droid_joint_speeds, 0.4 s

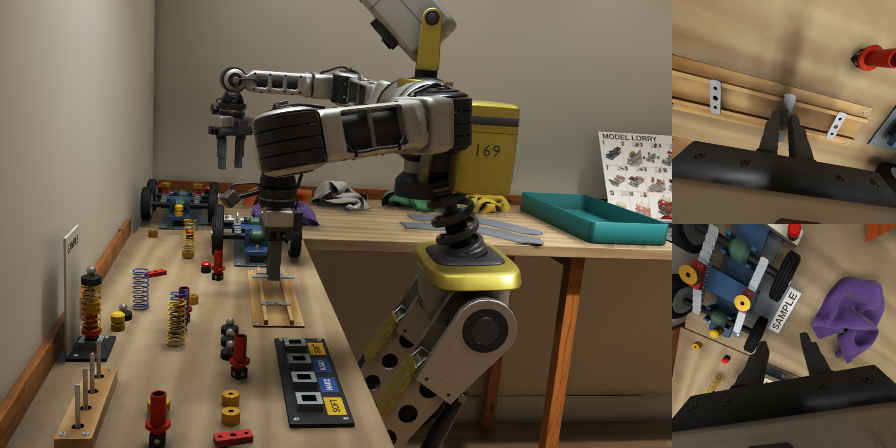R joints 112 74 -111 88 -84 90 -124, 430 -459 151, 0 0 -100, -68 -73 0, 44. L joints 84 40 -102 130 -104 81 -82, 302 117 39, 0 0 -100, 12 -99 0, 13. Torso joints 372. Base. Camera 291 1311 384, -8 -98 -21, -100 6 7

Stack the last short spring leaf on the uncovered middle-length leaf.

[0.00, 0.00, 0.00, 0.00, 0.00, 0.00, 0.00, 0.60, 0.08, -0.71, 0.32, -0.32, 0.30, 0.25, 1.31, 1.00, 0.000, 0.000, 0.000, 0.000]
